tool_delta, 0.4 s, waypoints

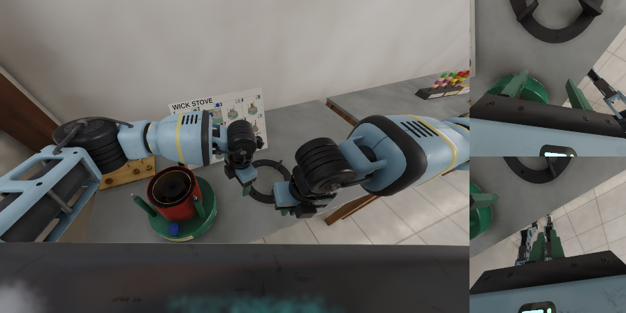R 143 416 157, -1 100 2, 100 1 5, 12. L 14 475 276, -1 100 -1, 52 -1 -86, 76. Base. Camera 618, 0 77 64, 100 0 0

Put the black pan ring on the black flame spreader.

R500500500 L570458546500501437500
